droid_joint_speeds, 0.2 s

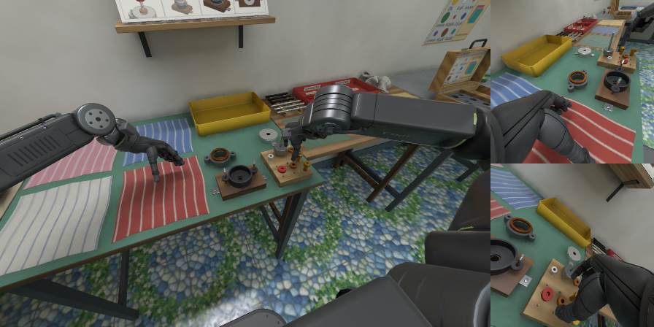R joints 116 76 -109 131 -115 76 -111, 459 -284 120, 0 0 -100, 99 -17 0, 32, tips 13 10 105, 12 71 105, 6 37 62, -8 34 55, -18 33 50. L joints 90 34 -90 81 114 -65 15, 536 50 85, -52 -23 -83, -72 63 28, 81, tips 13 10 103, 18 -89 104, 3 -90 105, -11 -90 102, -24 -88 86. Torso joints 593. Base. Head -20 45. Camera 130 -29 466, 66 -24 -71, -34 -94 0

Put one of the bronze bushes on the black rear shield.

[-0.06, 0.11, -0.03, -0.08, -0.01, -0.17, -0.27, 0.64, 0.000, -0.010, 0.000, 0.000, 0.000, 0.000, 0.000, 0.000, 0.000, 0.000, 0.000, 0.000, 0.000, 0.000, 0.000, 0.00, 0.00, 0.00, 0.00, 0.00, 0.00, 0.00, 0.00, 0.000, 0.000, 0.000, 0.000, 0.000, 0.000, 0.000, 0.000, 0.000, 0.000, 0.000, 0.000, 0.000, 0.000, 0.000, 0.000, 0.000, 0.000, 0.00, 0.00, 0.00]
